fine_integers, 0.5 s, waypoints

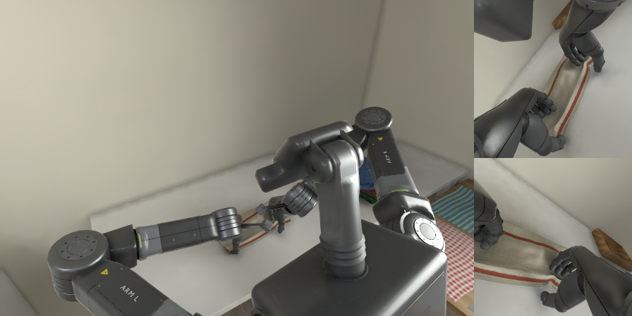R 441 -165 17, 5 -2 -100, 94 -33 6, 43, tips 15 18 125, 21 75 125, 4 76 125, -12 76 122, -27 78 109. L 452 -11 16, 5 -2 -100, -82 57 -5, 47, tips 15 -16 124, 21 -78 125, 4 -78 125, -12 -78 122, -27 -80 109. Base. Camera -58 285 675, 73 -45 -51, -55 -84 -5
44106,-16490,1672,25241,17902,515,4257,1512,1787,12465,2079,7505,12530,403,7583,12526,-1226,7582,12176,-2742,7762,10919,45244,-1053,1625,-14420,27555,-680,4720,1468,-1570,12418,2068,-7754,12542,389,-7825,12541,-1210,-7808,12192,-2734,-8048,10883,0,0,0

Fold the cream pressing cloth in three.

44219,-16527,1647,25227,17895,531,4177,1504,1877,12476,2146,7529,12562,380,7628,12532,-1227,7619,12151,-2737,7782,10918,45443,-1161,1521,-14424,27544,-705,4738,1562,-1537,12509,2070,-7734,12540,395,-7826,12470,-1207,-7828,12194,-2726,-8055,10879,7,0,-1
